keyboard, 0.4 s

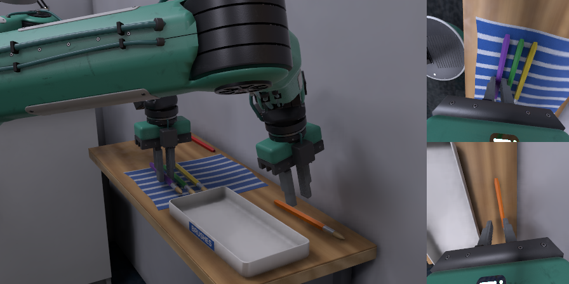R 140 415 921, 18 98 11, 82 -21 53, 24. L -116 453 1125, 0 100 0, 91 0 42, 12. Base. Camera 477, -1 32 95, 100 3 0

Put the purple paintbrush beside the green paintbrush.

L> d13 f7 w6 x4
